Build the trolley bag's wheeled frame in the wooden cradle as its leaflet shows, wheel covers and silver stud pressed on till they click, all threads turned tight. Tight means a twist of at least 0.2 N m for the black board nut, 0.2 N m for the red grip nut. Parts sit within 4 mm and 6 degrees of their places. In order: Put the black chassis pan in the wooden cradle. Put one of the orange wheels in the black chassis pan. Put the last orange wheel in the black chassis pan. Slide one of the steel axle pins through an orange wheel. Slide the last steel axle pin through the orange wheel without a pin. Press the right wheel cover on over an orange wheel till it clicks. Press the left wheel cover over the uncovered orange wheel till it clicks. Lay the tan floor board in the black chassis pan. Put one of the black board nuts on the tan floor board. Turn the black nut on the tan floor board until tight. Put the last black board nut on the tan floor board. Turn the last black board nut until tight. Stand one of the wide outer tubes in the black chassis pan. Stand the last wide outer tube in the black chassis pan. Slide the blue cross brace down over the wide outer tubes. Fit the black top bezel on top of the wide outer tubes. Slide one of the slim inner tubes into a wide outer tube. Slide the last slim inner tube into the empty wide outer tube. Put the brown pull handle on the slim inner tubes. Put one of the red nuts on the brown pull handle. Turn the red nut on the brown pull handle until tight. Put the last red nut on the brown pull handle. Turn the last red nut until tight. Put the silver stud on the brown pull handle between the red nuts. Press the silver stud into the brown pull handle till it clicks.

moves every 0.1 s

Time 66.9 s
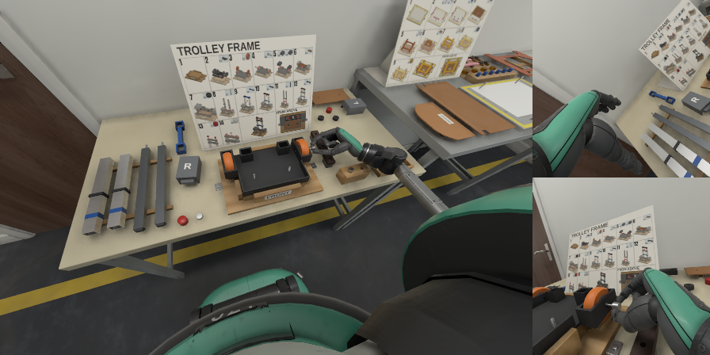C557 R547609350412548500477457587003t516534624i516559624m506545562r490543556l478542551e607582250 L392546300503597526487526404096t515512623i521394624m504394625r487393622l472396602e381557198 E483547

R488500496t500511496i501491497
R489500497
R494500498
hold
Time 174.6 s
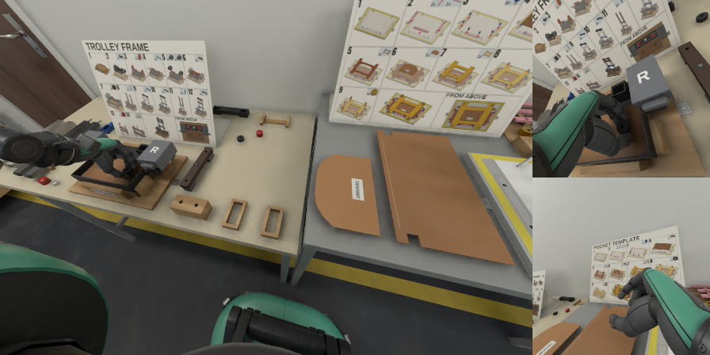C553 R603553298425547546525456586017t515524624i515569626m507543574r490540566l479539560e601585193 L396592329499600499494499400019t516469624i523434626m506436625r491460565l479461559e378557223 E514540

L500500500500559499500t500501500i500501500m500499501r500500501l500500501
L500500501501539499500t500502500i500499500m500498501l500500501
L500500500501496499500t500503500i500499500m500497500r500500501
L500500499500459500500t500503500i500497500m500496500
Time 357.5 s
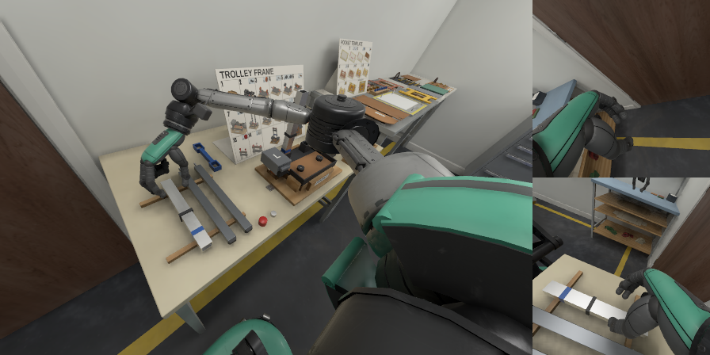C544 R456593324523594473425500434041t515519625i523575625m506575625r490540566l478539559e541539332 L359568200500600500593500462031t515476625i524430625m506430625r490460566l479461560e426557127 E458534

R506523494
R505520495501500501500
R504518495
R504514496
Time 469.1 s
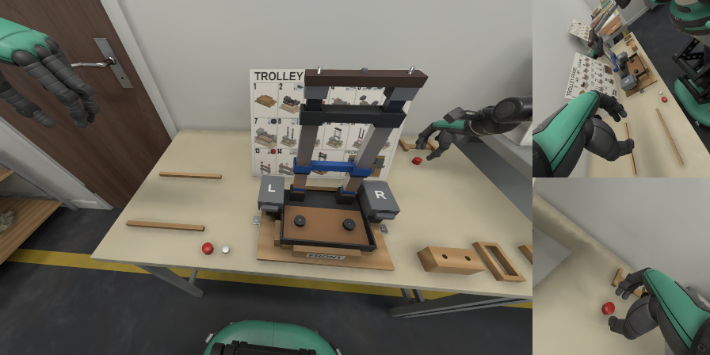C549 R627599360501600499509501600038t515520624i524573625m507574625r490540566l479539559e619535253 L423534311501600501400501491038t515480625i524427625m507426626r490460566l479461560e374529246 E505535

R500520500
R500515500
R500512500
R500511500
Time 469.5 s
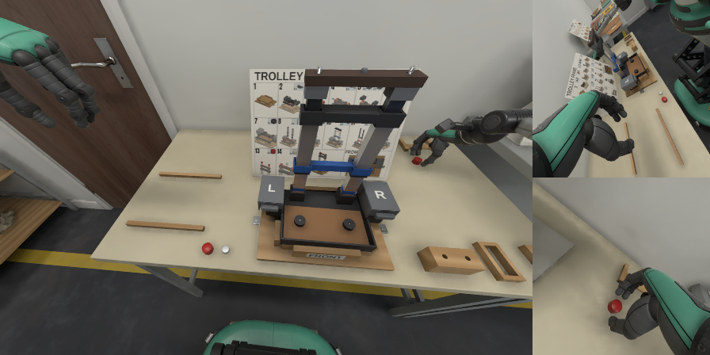C549 R627605361501600499509501600038t515520624i524573625m507574625r490540566l479539559e618538254 L423534311501600501400501491038t515480625i524427625m507426626r490460566l479461560e374529246 E505535

R500508499
hold
hold
R500499500
Rt500504500i500495500m500495500
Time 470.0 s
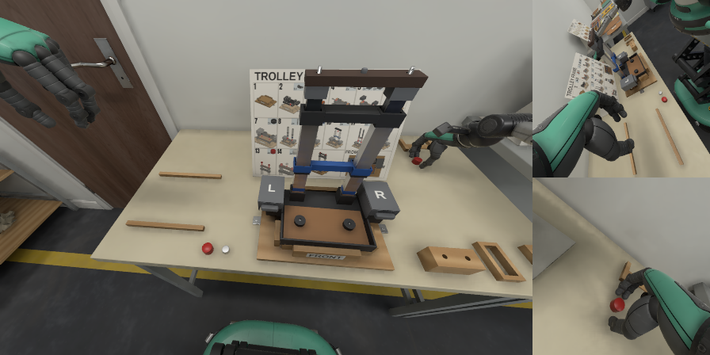C549 R627607360501600499509501600038t515520624i524573625m507573625r490540566l479539559e618538255 L423534311501600501400501491038t515480625i524427625m507426626r490460566l479461560e374529246 E505535

hold
Rt500504500i500495500m500495500
Rt500503500i500496500m500495500
Rt500503500i500497500
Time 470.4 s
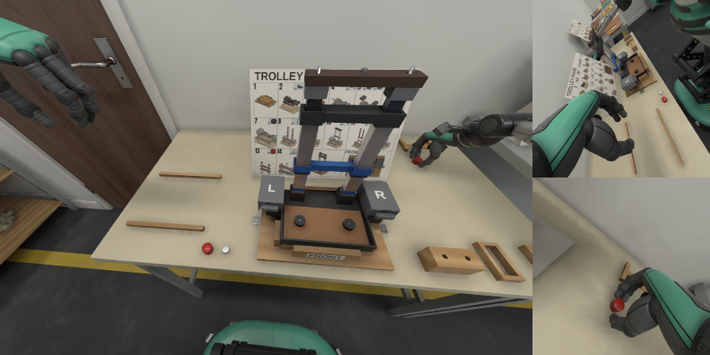C549 R627607360501600499509501600026t515525624i524566625m507566625r490540566l479539559e618538255 L423534311501600501400501491038t515480625i524427625m507426626r490460566l479461560e374529246 E505535

Rt500503500
Rt500499500
Rt500505499i499496499m500497499r500500499l500500499
Rt500501500i500499500m499500500r500500501l501500500
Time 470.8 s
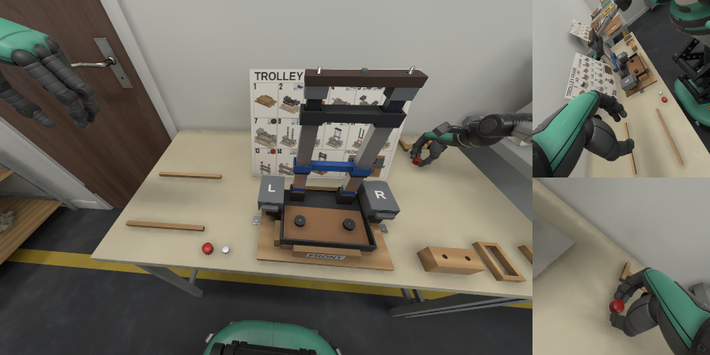C549 R627607360501600499509501600021t515528624i523564625m506564625r490540565l478539559e618538255 L423534311501600501400501491038t515480625i524427625m507426626r490460566l479461560e374529246 E505535

Rt500503500i500499500m500498500r500501500
Rt500508498i500496499m500496499r500501498l500500498
Rt501512497i499494498m500494498r500500497l500500497
Rt501509498i499496499m500496498r500500497
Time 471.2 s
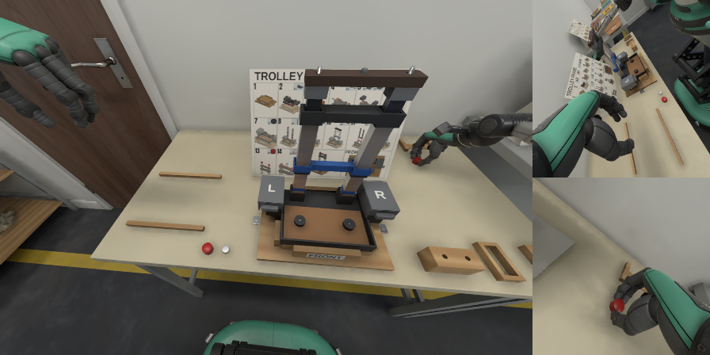C549 R627607360501600499509501600018t515530624i524563625m506562625r490540563l479539557e618538255 L423534311501600501400501491038t515480625i524427625m507426626r490460566l479461560e374529246 E505535

R500499500t500507499m500496499r500500497l501501498
Rt501512497i499493498m500494498r500500497l501501498
Rt502518494i499490497m499491497r500500497l500500498
R500499500t501517495m499492497r500500497l500500498
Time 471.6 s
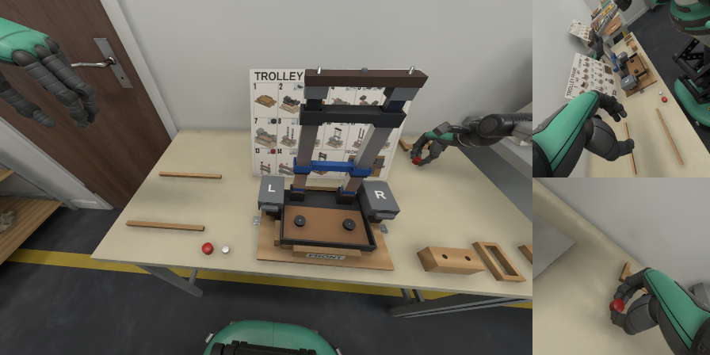C549 R627606360501600499509501600017t516530624i524563625m506561625r490540560l479540554e618538255 L423534311501600501400501491038t515480625i524427625m507426626r490460566l479461560e374529246 E505535

Rt501516495i499491498l500500498
R500496500t501514496r500501498l500501498e500495500
R500492500t501513496i499492498m500494498r500501498l500501498
R500488500t501511497i499494498m500495498
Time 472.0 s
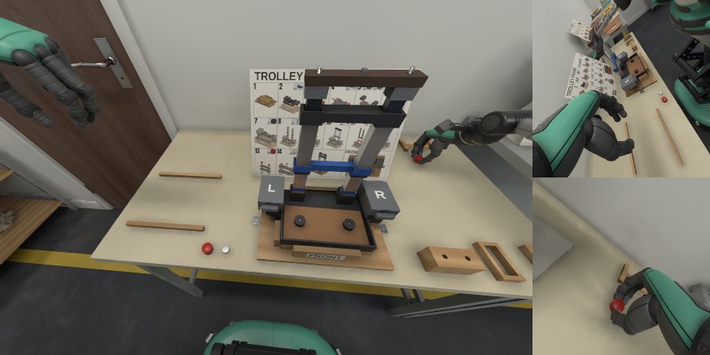C549 R627604361501600499509501600017t515530624i524562625m506561625r490541557l478541552e618537255 L423534311501600501400501491038t515480625i524427625m507426626r490460566l479461560e374529246 E505535

R500486499t501510497m500496498r499501499l500501499
R500483499t500508498i499495499m500496499
R500482499m500497499r499501499
R500485500r500501499
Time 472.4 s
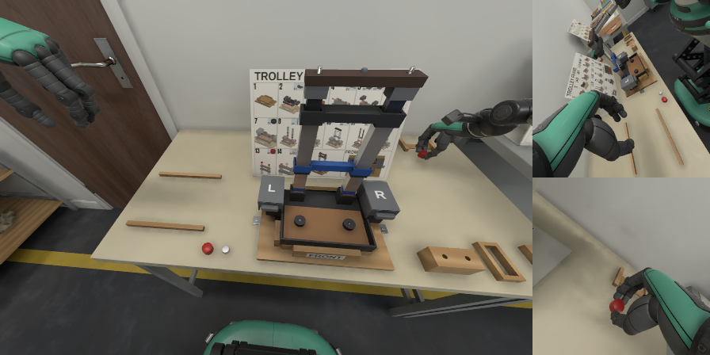C549 R627598361501600499509501600018t515530624i524562626m506562625r490542556l478542551e619535253 L423534311501600501400501491038t515480625i524427625m507426626r490460566l479461560e374529246 E505535

Rt501507498
Rt501507499i499496499
Rt501506499m500497499
Ri499497499m500498499r500500501
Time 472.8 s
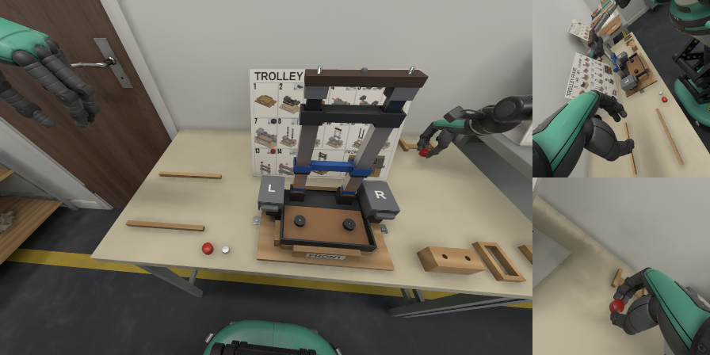C549 R627597361501600499509501600018t515529624i524562626m506562625r490543556l478542551e619535253 L423534311501600501400501491038t515480625i524427625m507426626r490460566l479461560e374529246 E505535

Rt500504499
Rt500502500i500499500m500499500r499500500
Rt500499500i500501500m500501500r500500499
Rt500499500
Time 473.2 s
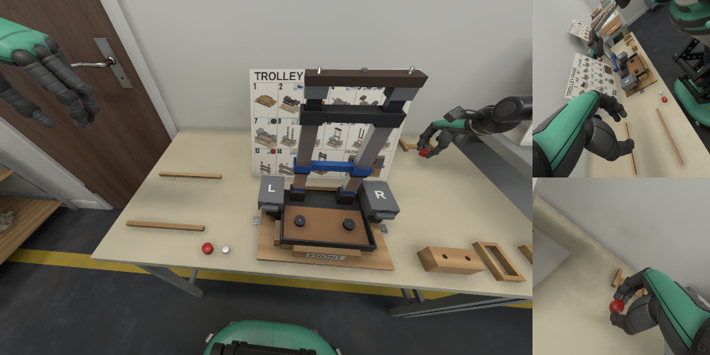C549 R627597361501600499509501600021t515528625i523563626m506563625r490542556l478542551e619535253 L423534311501600501400501491038t515480625i524427625m507426626r490460566l479461560e374529246 E505535

Rt500498500i500502500m500502500
Rt500498500i500503500m500503500
Rt500495500i500507500m500507500r500500501l500499501
Rt500490500i500511500m500511500r500499502l500500503
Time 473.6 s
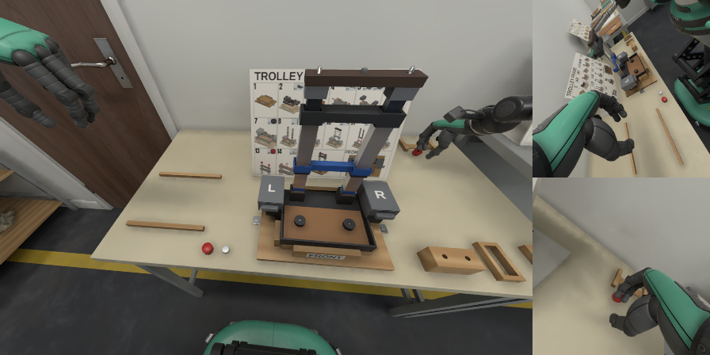C549 R627597361501600499509501600030t515524625i523569626m506568625r490542557l478541552e619535253 L423534311501600501400501491038t515480625i524427625m507426626r490460566l479461560e374529246 E505535

Rt500492500m500510500r500498506l500499504
Rr500499504l501497504
Rl501498504
Rr500500502l501499504
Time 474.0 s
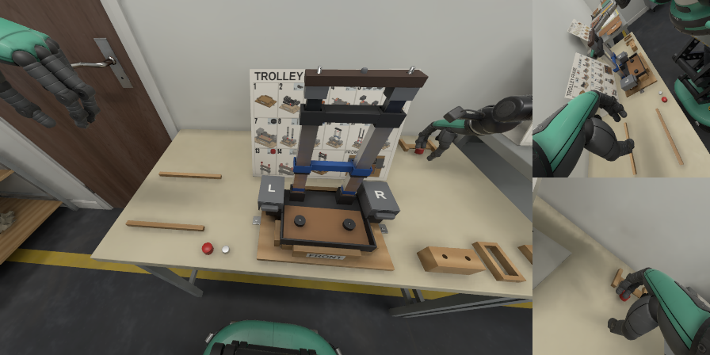C549 R627597361501600499509501600044t515517625i523576626m506576625r490541561l479539557e619535253 L423534311501600501400501491038t515480625i524427625m507426626r490460566l479461560e374529246 E505535

hold
Rr500500502
Rr500500502l500500501
Rr500500502
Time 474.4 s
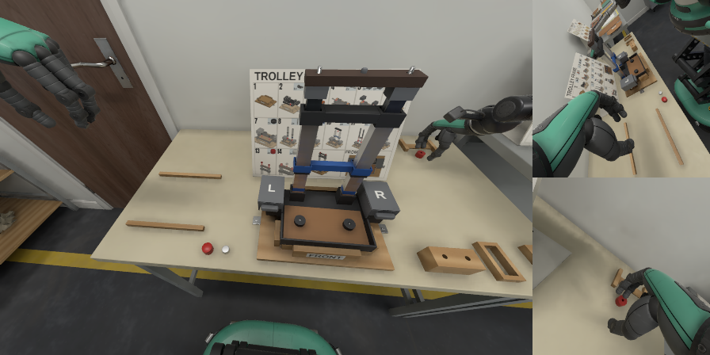C549 R627597361501600499509501600044t515517625i523576626m506576625r490541564l479539559e619535253 L423534311501600501400501491038t515480625i524427625m507426626r490460566l479461560e374529246 E505535

Rr500500502
hold
R502498501500503500500t500502500i500498500
R504496504500507500500t501508499i500495499m500497499r500500499l500500499
R507493508500512500500t500503500i500498500m500498500r500500501l501500500
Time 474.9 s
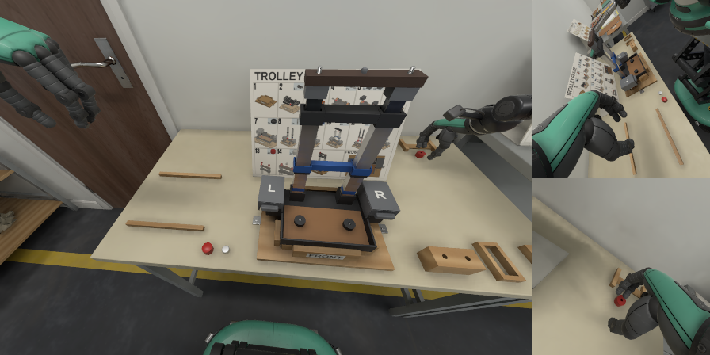C549 R628596361501600499513501599040t515520624i523574626m506576625r490541565l479539559e618534254 L423534311501600501400501491038t515480625i524427625m507426626r490460566l479461560e374529246 E505535

R509492511500515500500t500505500i500497500m500498500r500499500
R510491512500517499500t500498500i500501500r500500501
R510491512500518499500
R509492510501516499500t500498500
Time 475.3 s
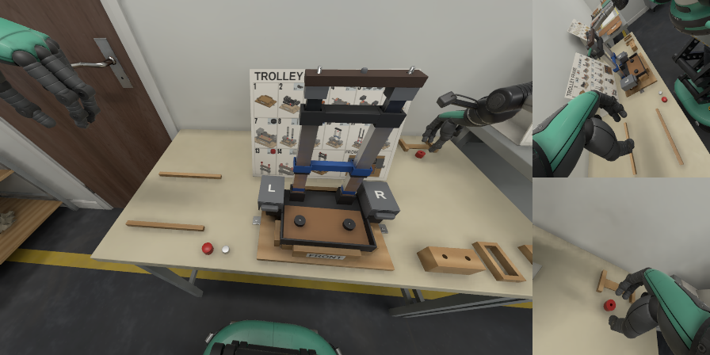C549 R632593366501600499535501594038t515521624i523573625m506574625r490540566l479539560e615533259 L423534311501600501400501491038t515480625i524427625m507426626r490460566l479461560e374529246 E505535

R507493509501512500500
R505496505500508500500e493495508
hold
hold
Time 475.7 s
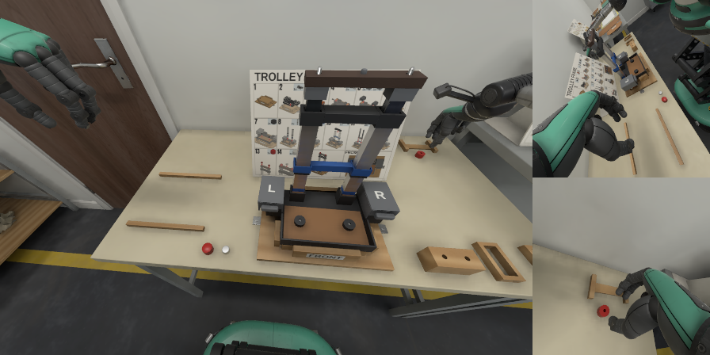C549 R634592368500600499546500589038t515520624i524573625m506574625r490540566l479539560e612532262 L423534311501600501400501491038t515480625i524427625m507426626r490460566l479461560e374529246 E505535

hold
hold
R500509500
R500519500
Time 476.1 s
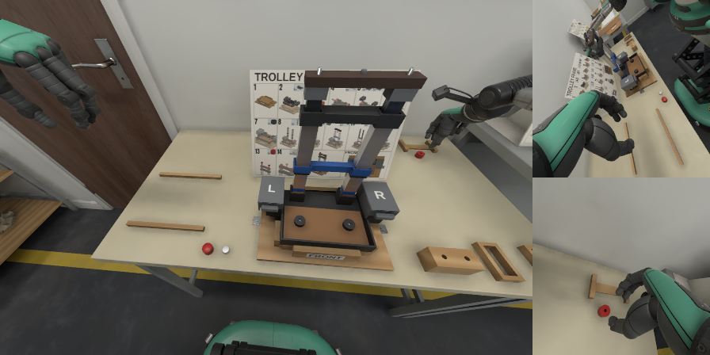C549 R634594368501600499546500589038t515520624i524573625m506574625r490540566l479539560e612532263 L423534311501600501400501491038t515480625i524427625m507426626r490460566l479461560e374530246 E505535

R499525499
R500523499
R500519499
R500515499
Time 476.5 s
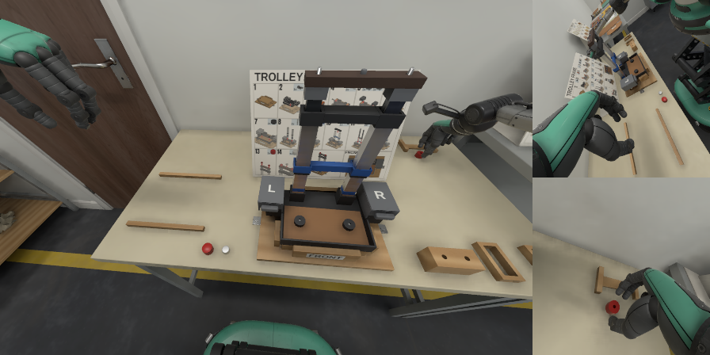C549 R634603368501600499546500589038t515520624i524573625m506574625r490540566l479539560e611536264 L423534311501600501400501491038t515480625i524427625m507426626r490460566l479461560e374529246 E505535

R500512500
R500511500
R500508500
hold
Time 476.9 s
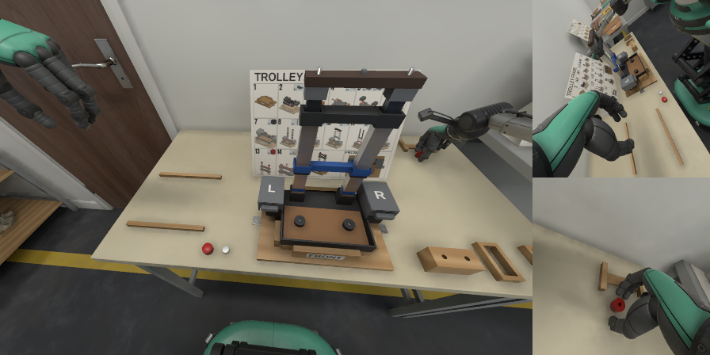C549 R634607368501600499546500589038t515520624i524573625m506574625r490540566l479539560e611538264 L423534311501600501400501491038t515480625i524427625m507426626r490460566l479461560e374529246 E505535

hold
Rt500503500i500497500m500498500
Rt500505500i500495500m500496500
Ri500495500m500496500
Rt500504500i500495500m500496500
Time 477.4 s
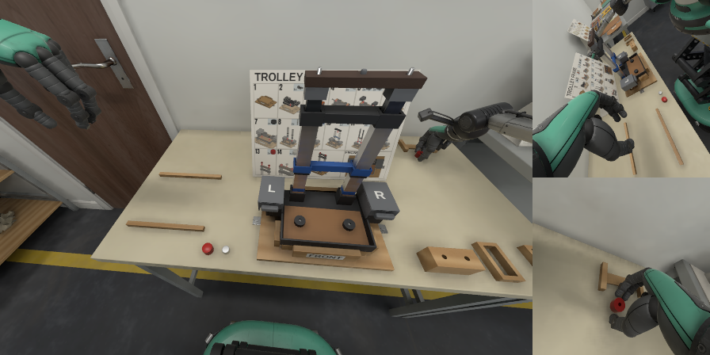C549 R634607368501600499546500589030t515525624i524569625m506570625r490540566l479539560e611538264 L423534311501600501400501491038t515480625i524427625m507426626r490460566l479461560e374529246 E505535

Rt500504500i500496500m500496500
Rm500496500
Rt500507498i500496499m500497499r500500499l500500499
Rt500501500i500499500m500499500r499500500l499500500
